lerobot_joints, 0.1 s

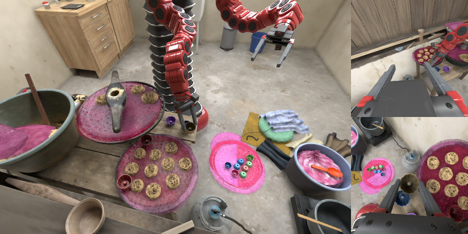R joints 62 2 -35 19 132 26 -55, 603 -320 787, 42 2 -91, 5 -100 0, 50. L joints 2 12 7 23 74 -29 -52, 664 -30 1045, 35 -85 -40, -93 -37 -4, 80. Torso joints 737. Camera 965 -598 1353, -58 33 -74, 52 85 -3
{"right_j1.pos": 62.1, "right_j2.pos": 2.1, "right_j3.pos": -34.7, "right_j4.pos": 19.2, "right_j5.pos": 131.6, "right_j6.pos": 25.6, "right_j7.pos": -54.7, "right_grip.pos": 63, "left_j1.pos": 1.7, "left_j2.pos": 11.5, "left_j3.pos": 7.4, "left_j4.pos": 22.8, "left_j5.pos": 73.9, "left_j6.pos": -29.2, "left_j7.pos": -51.5, "left_grip.pos": 100, "t1.pos": 737.5}

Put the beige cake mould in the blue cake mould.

{"right_j1.pos": 52.6, "right_j2.pos": 0.7, "right_j3.pos": -33.2, "right_j4.pos": 23.7, "right_j5.pos": 134.7, "right_j6.pos": 26.9, "right_j7.pos": -60.4, "right_grip.pos": 60, "left_j1.pos": 1.7, "left_j2.pos": 11.6, "left_j3.pos": 7.4, "left_j4.pos": 22.9, "left_j5.pos": 73.9, "left_j6.pos": -29.3, "left_j7.pos": -51.2, "left_grip.pos": 100, "t1.pos": 735.9}
